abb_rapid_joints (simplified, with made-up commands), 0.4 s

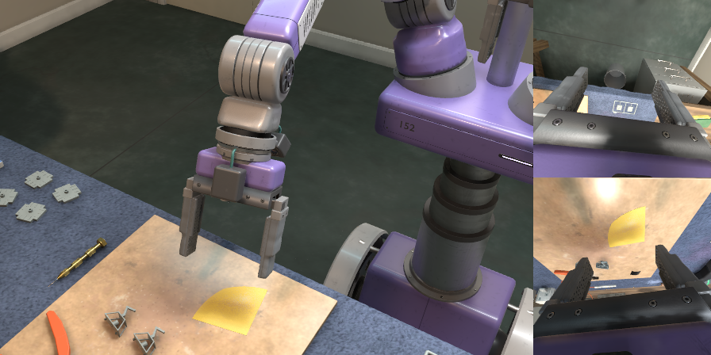R joints -2 55 4 54 -24 47 -1, 709 -151 982, 46 10 -88, -21 98 0, 91. L joints -32 15 -5 87 -16 87 29, 399 83 1171, 0 0 -100, 0 100 0, 94. Torso joints 195. Camera 1093 144 1493, -66 -41 -63, -53 85 0
T_ROB_R: MoveAbsJ [-2.1,54.6,3.7,53.6,-23.5,46.7,-0.9], v10, fine, tool0;
T_ROB_R: g_MoveTo 91.0;
T_ROB_L: MoveAbsJ [-32.0,15.4,-5.2,87.4,-16.5,86.7,29.2], v10, fine, tool0;
T_ROB_L: g_MoveTo 94.0;
Set_torso [194.9];

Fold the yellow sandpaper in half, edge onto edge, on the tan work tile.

T_ROB_R: MoveAbsJ [-2.1,58.6,3.8,49.0,-23.4,46.7,-1.4], v60, fine, tool0;
T_ROB_L: MoveAbsJ [-32.0,15.5,-5.2,87.3,-16.4,86.7,29.2], v10, fine, tool0;
